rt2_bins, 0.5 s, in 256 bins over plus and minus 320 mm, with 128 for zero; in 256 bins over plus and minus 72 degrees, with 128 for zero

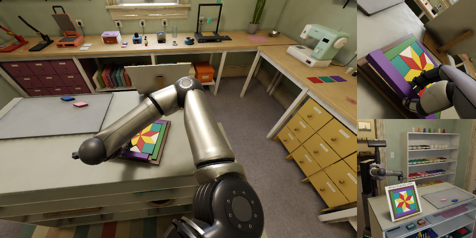R 447 -141 61, 0 0 -100, 50 -87 0, 16, tips 13 24 104, 20 53 105, 5 53 105, -8 36 47. Base. Head -50 47. Camera 102 -63 556, 44 -52 -73, -77 -64 0

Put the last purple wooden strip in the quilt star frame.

0 128 126 123 124 128 130 250 128 128 128 128 128 128 128 128 128 128 128 128 128 128 128 128 128
